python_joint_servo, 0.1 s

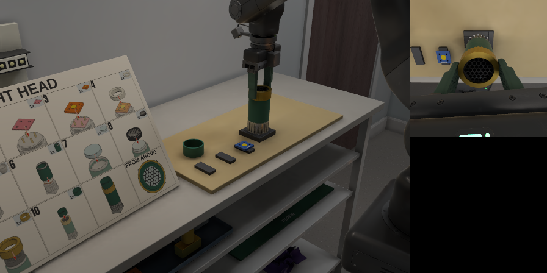R joints 13 41 80 0 59 166, 558 -184 144, 0 0 -100, 0 -100 0, 60. Torso joints 460. Base. Camera -36 760 560, 57 -69 -45, -77 -64 0
arm.servo_j([0.232, 0.714, 1.403, 0.005, 1.023, 2.903])
arm.gripper.move(0.060)
torso.move(0.460)
base.move(0.000, 0.000, 0.000)

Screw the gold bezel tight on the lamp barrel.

arm.servo_j([0.231, 0.715, 1.401, 0.005, 1.025, 2.955])
arm.gripper.move(0.055)
